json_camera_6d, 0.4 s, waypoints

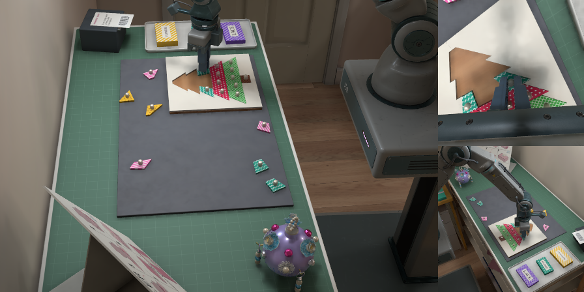R -40 -213 1560, -2 74 67, 36 -62 70, 9. Camera 924, 3 -74 -67
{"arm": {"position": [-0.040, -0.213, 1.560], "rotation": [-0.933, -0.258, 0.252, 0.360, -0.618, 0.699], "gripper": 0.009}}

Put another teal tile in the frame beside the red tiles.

{"arm": {"position": [-0.040, -0.213, 1.560], "rotation": [-0.933, -0.260, 0.248, 0.359, -0.626, 0.693], "gripper": 0.020}}
